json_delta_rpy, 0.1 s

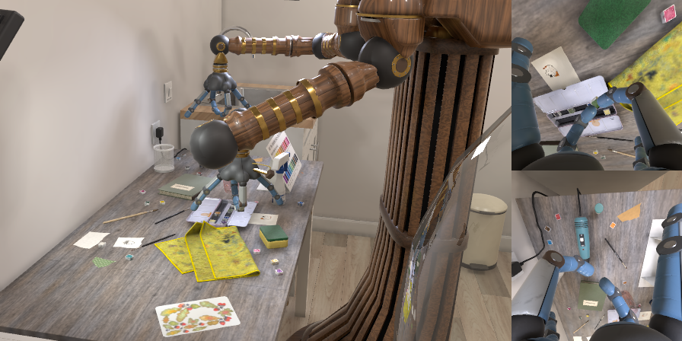R 561 -661 214, 0 0 -100, -55 84 0, 21, tips 0 -20 163, 144 0 160, 0 20 163, -146 0 157. L 443 -44 70, 2 -8 -100, -27 96 -9, 9, tips 0 15 163, 136 0 165, 0 -14 163, -137 0 165. Base. Camera 342 1566 749, 3 -95 -33, -100 -4 3

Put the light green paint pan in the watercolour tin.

{"left": {"position": {"x": 11.5, "y": -21.1, "z": -3.5}, "rotation": {"roll": -0.4, "pitch": -0.4, "yaw": -5.6}, "grip": 0.03}}
